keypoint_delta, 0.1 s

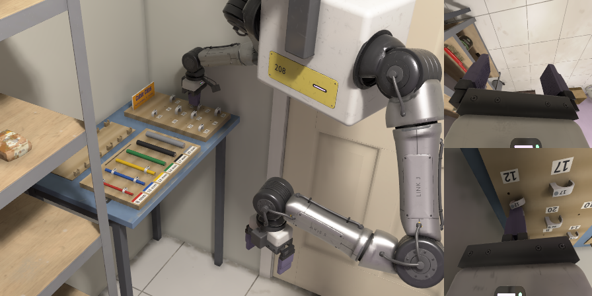R -86 1059 1837, -3 100 2, -47 0 -88, 0. L 127 971 962, 0 100 0, 66 0 -75, 94. Base. Camera 1903, 1 57 82, 100 -2 0

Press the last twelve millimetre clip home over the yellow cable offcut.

R513508497510501501505501493 L500500500 B500500500
